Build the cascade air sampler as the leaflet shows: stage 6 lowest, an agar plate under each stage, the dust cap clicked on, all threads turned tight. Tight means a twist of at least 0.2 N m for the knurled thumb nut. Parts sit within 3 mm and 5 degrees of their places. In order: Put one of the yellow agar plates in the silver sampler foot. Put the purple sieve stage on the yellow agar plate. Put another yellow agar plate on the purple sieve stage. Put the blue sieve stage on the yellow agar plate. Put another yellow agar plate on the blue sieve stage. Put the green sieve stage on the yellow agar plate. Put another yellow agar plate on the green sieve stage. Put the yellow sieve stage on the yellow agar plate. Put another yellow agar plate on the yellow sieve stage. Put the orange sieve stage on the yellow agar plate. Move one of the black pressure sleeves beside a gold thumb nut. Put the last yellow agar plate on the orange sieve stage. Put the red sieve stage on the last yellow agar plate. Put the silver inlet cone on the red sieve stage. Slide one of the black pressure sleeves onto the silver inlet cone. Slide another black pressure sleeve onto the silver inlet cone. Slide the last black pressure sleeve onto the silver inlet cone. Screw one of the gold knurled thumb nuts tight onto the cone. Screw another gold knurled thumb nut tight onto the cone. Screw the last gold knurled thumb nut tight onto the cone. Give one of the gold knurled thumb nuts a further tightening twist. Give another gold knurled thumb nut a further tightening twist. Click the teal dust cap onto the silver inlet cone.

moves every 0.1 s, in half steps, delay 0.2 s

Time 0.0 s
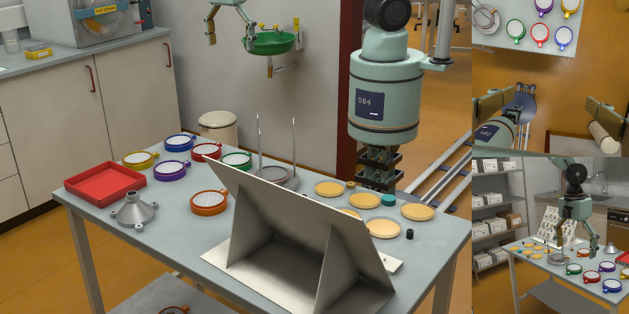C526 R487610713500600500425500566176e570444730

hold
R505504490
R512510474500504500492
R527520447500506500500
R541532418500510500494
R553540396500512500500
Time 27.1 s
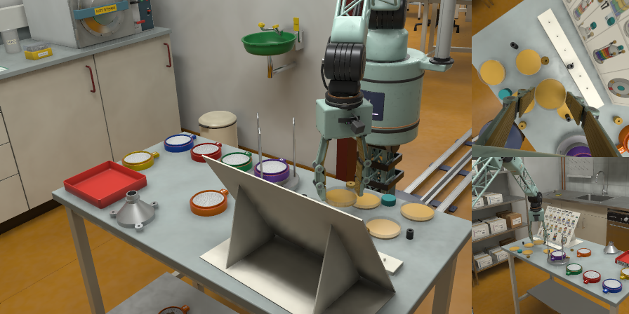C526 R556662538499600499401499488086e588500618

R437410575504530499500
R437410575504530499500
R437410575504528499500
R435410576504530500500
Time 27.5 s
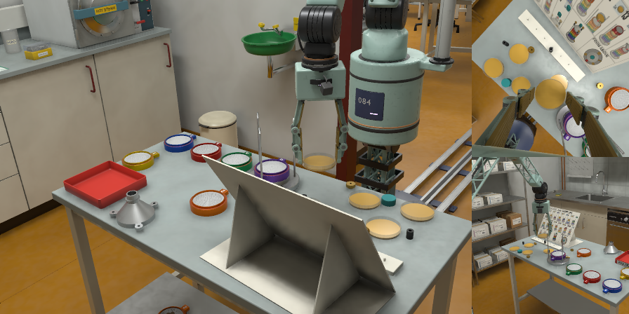C526 R543643554500600498400500508086e584484634

R434414579504532500500
R431422582504534500500
R425442589504530499500
R423470591504526499500
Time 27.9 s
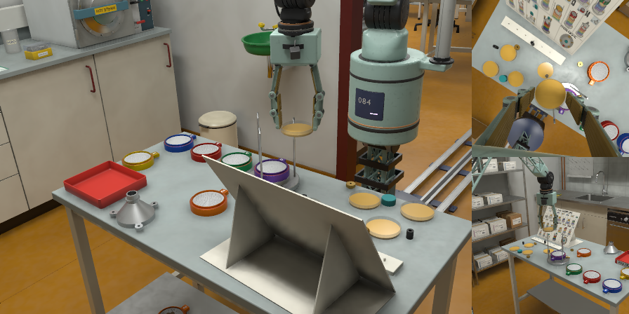C526 R530625569500600498405500530086e580472650

R435526576504520500500
R452580555504516500500
R474622527
R491632510
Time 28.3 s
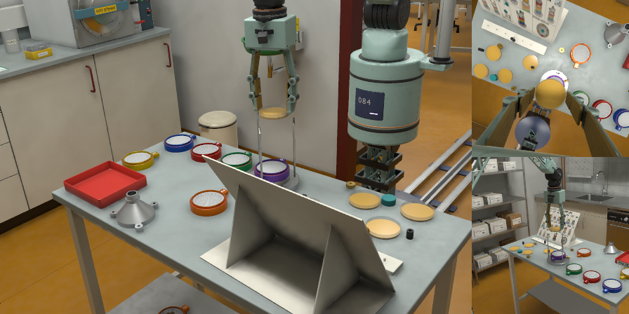C526 R516623586501600498411502546086e574466661

R501626502
R502612499500500504500
R500586500
R502564499
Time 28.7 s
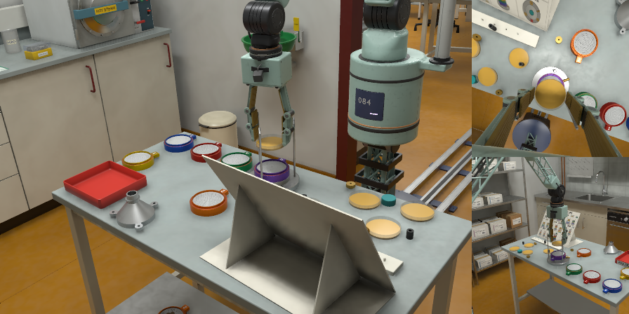C526 R514649588501600501412501548086e565478653

R500542500
R502530499
R500516500
hold
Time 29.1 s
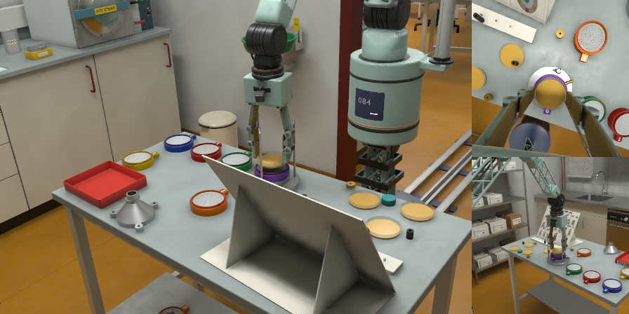C526 R514661588500600500412500548086e561485647

hold
hold
R499506498
R499512498
R500516500
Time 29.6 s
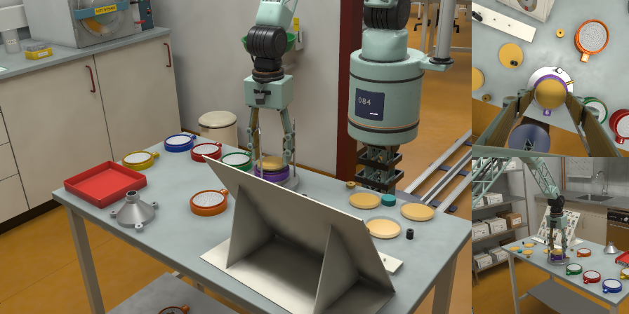C526 R514662588500600500412500548086e560486647

R500514500
hold
hold
hold
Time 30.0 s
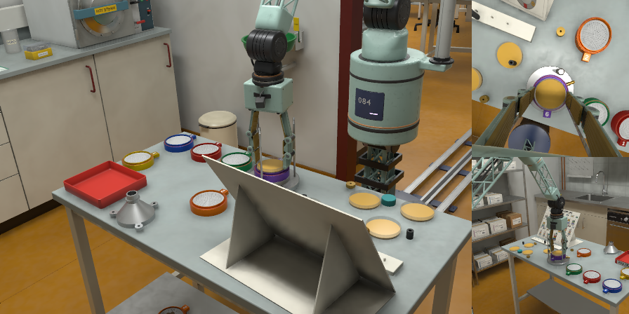C526 R514665588500600500412500548086e559488645

R500500500500500500515
hold
hold
hold
hold
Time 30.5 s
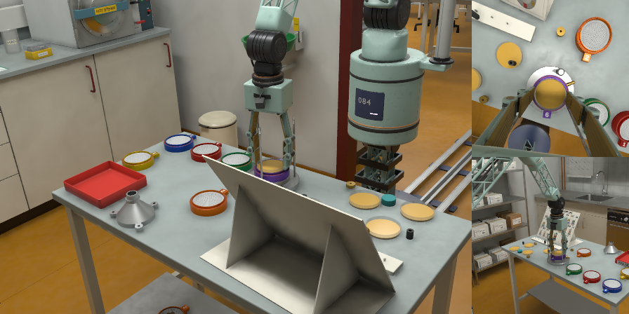C526 R514665588500600500412500548093e559488645

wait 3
R500482500
R500458500
R500418500
R500390500
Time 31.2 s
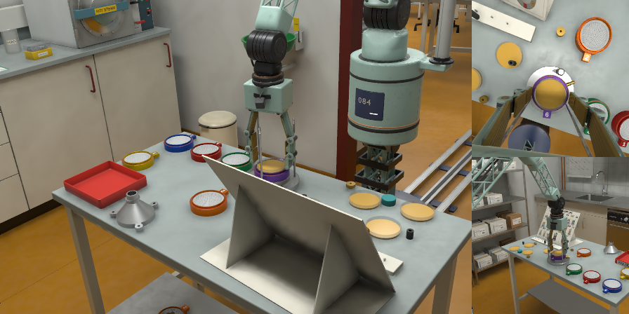C526 R514664588500600500412500548102e560487646

R500368500
R499364503
R490368508
R476380522502500499503
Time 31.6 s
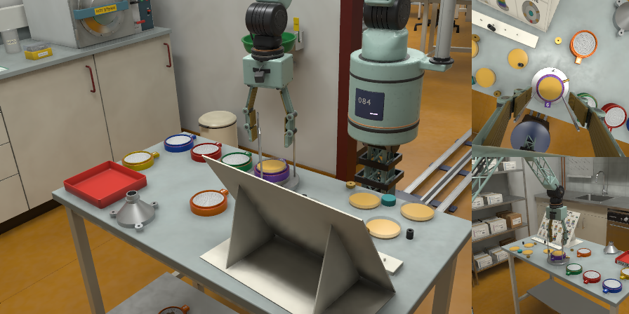C526 R514644588499600499412500548102e566476654

R446418550501504497500
R418460578501506497505
R403500595503506497500
R403520595502506499500
